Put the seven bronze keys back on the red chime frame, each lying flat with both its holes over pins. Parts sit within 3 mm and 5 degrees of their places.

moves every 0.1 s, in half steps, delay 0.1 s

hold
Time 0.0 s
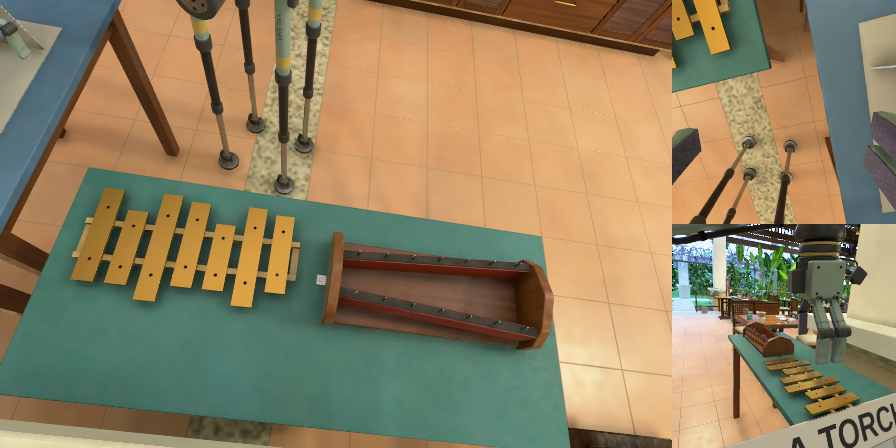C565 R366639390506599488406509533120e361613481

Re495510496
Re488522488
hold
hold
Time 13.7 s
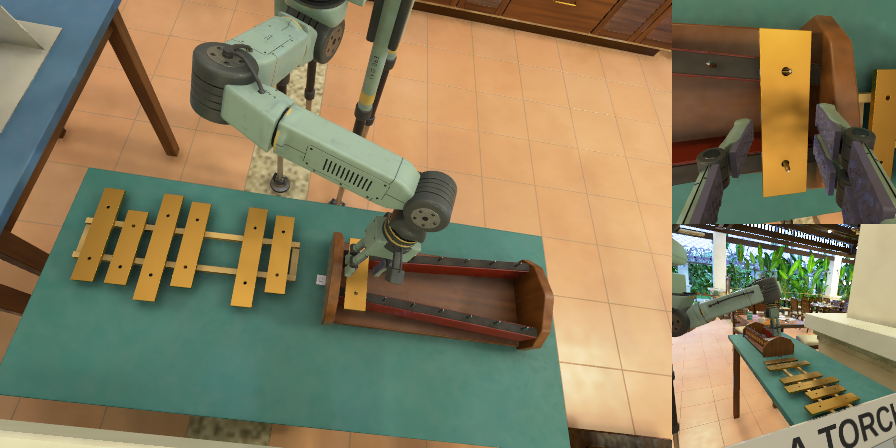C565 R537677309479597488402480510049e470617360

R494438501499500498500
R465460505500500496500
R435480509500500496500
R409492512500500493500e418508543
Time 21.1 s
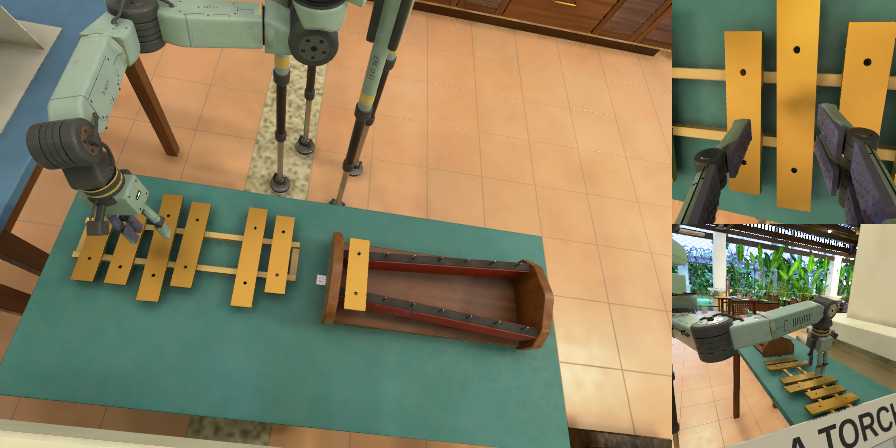C565 R428687325519597485402519504052e416646423

R499548498
R500548500
R500544500499500498500
R500534500
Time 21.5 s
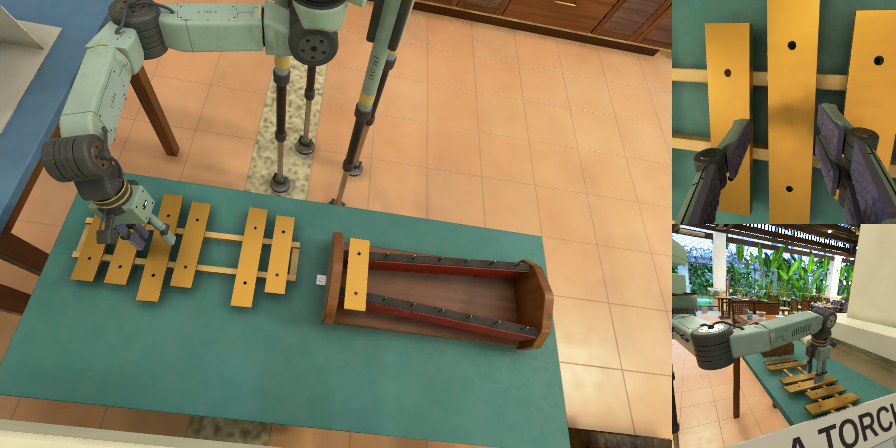C565 R428696325519597485402520504052e416651423

R500528500
R500520500
R498514501
hold
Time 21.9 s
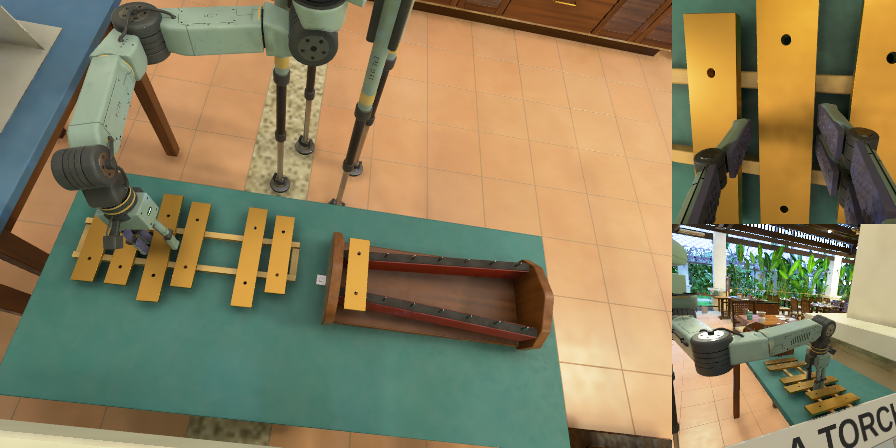C565 R428703325520597485402520504052e416654424

R500502500
R502500499500500500480
hold
hold
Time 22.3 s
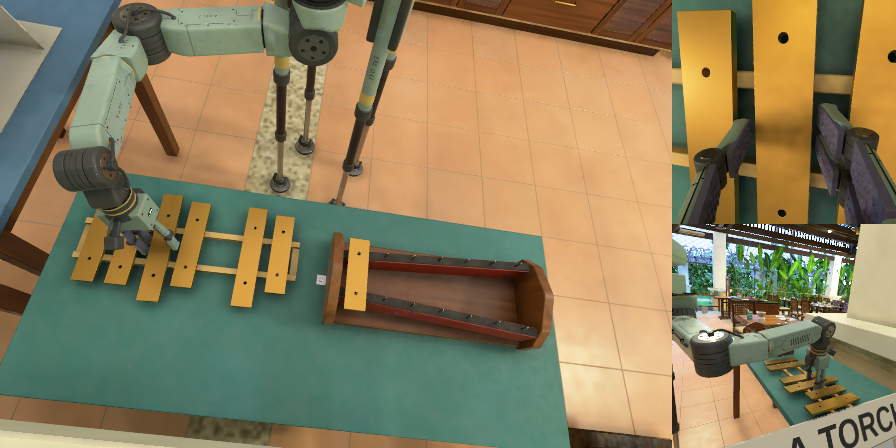C565 R428704325519597485402520504051e416655424

hold
hold
hold
hold
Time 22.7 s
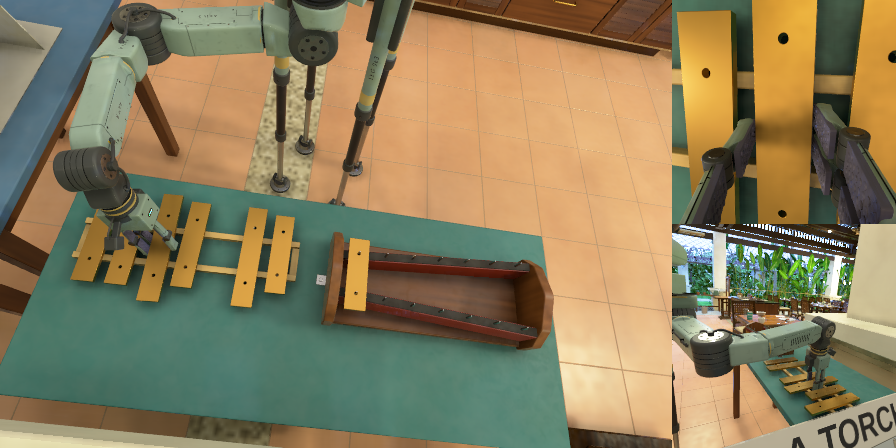C565 R428704325519597485402520504044e416655424

hold
R500484500
R503464501
R511440498
